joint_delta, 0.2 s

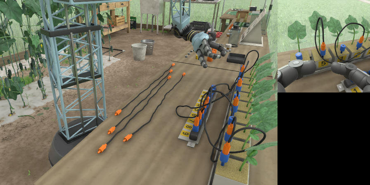R joints -9 83 42 111 23 -93 54, 684 395 164, 94 3 -35, 3 -100 0, 27, tips 0 -26 157, 30 121 160, 0 24 160, -30 120 161. Torso joints 754. Base. Camera 1195 -618 495, -66 60 -45, 67 74 1

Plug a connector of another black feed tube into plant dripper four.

R561444529597557588446500t500500500i500502498m500500500r500504497 T501 B500500500
